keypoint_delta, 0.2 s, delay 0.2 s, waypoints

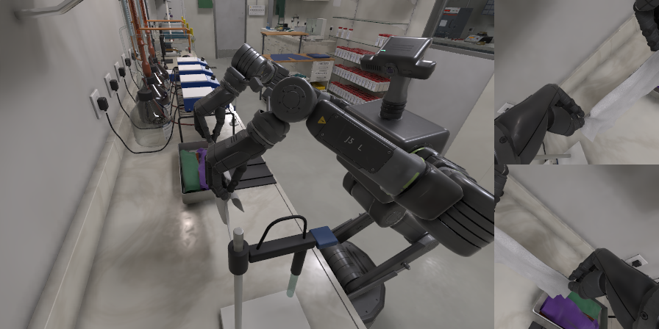R -98 318 584, -7 100 -2, -94 -8 -34, 0, tips 16 36 125, 22 49 125, 5 47 125, -13 47 122, -28 49 109. L -40 320 376, -8 100 0, 99 8 11, 0, tips 14 -35 125, 22 -48 125, 4 -48 125, -12 -47 121, -27 -49 109. Base. Camera 547, 1 57 82, 100 -2 0

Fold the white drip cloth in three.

R464500538512499504512501504t501514495i499493497m499497499r500501500l500500500 L465500540510499501510501499t502486496i499507497m501502498r500500500l500501500 B500500500
